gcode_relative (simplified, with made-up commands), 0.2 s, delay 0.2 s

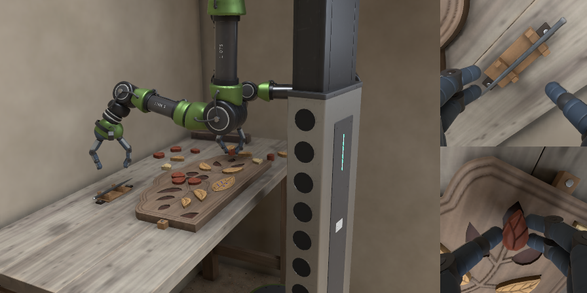R 310 -90 60, 0 -1 -100, -74 -67 0, 22, tips 0 -19 145, 12 20 146, -12 20 146. L 458 353 103, 0 0 -100, 61 79 0, 67, tips 0 43 145, 12 -42 147, -12 -42 147. Base. Camera -679 1157 560, 61 -73 -29, -77 -63 -3

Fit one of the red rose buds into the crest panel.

T1 G91 G1 X1.2 Y0.6 Z-10.8 A0.0 B0.0 C-1.0 S7.5
T2 G91 G1 X0.0 Y0.0 Z0.0 A0.0 B0.0 C0.0 S66.9
